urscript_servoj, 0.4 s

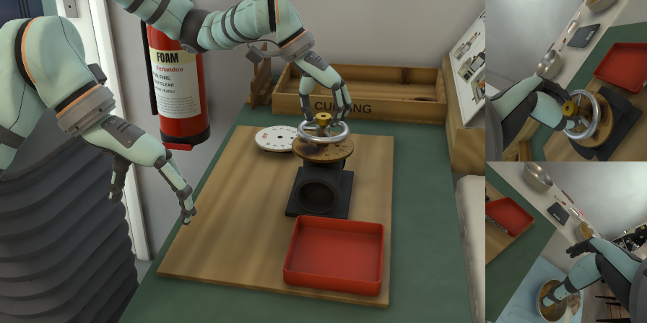R joints 31 32 -20 131 76 -139 97, 428 -178 236, 0 0 -100, 100 0 0, 81, tips 13 -10 103, 18 89 104, 3 90 105. L joints 33 36 -21 105 59 -101 63, 527 221 174, -1 1 -100, -100 7 1, 31, tips 13 -17 105, 18 -61 105, 3 -61 106. Torso joints 312. Base. Camera 742 -618 599, -35 79 -51, 92 38 -5
servoj([0.5387, 0.5627, -0.3532, 2.2854, 1.3334, -2.4258, 1.6898]) # right
rq_move(0) # right
set_thumb([0.013, -0.010, 0.103]) # right
set_index([0.018, 0.089, 0.104]) # right
set_middle([0.003, 0.090, 0.105]) # right
servoj([0.5821, 0.6300, -0.3716, 1.8318, 1.0304, -1.7632, 1.0962]) # left
rq_move(156) # left
set_thumb([0.013, -0.017, 0.105]) # left
set_index([0.018, -0.061, 0.105]) # left
set_middle([0.003, -0.061, 0.106]) # left
set_torso([0.312])
set_base([0.000, 0.000, 0.0000])

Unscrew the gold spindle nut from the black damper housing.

servoj([0.5362, 0.5617, -0.3544, 2.2827, 1.3260, -2.4195, 1.6835]) # right
servoj([0.6424, 0.7362, -0.3437, 1.6088, 1.5859, -1.5375, 0.0713]) # left
rq_move(154) # left
set_index([0.017, -0.062, 0.105]) # left
set_middle([0.004, -0.061, 0.105]) # left
set_torso([0.313])
set_base([0.000, 0.000, 0.0001])
